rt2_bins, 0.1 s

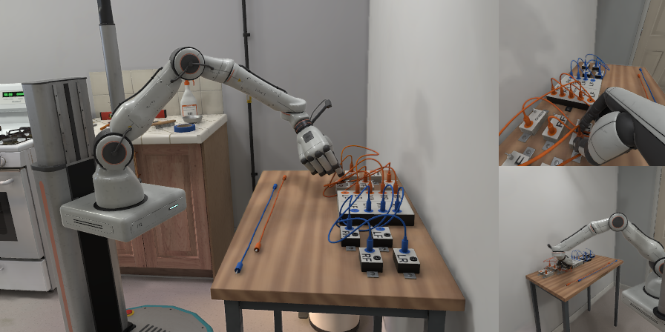R 663 415 911, 52 21 -83, 35 -94 -1, 0, tips 20 55 175, 25 83 178, 9 63 93, -14 59 85, -30 57 76. Base. Camera 1088 -894 1347, -49 83 -28, 87 50 -6

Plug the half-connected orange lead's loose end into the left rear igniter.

0 124 126 133 126 129 129 241 128 127 128 128 129 128 128 128 128 128 128 128 128 127 128 128 128 128
